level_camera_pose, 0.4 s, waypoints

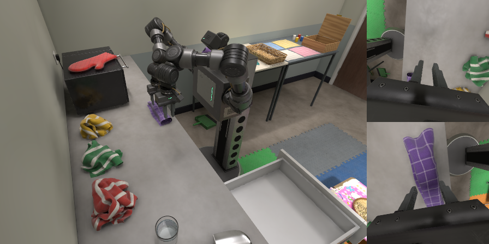R -154 742 1124, 0 100 1, 91 0 42, 56. L -65 610 813, 0 100 0, -90 0 -43, 24. Camera 1739, 0 63 78, 100 0 0
R461686531500600501591500542056 L484652453500600500410500457024

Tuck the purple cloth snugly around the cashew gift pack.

R461690531500600501591499542076 L484653453
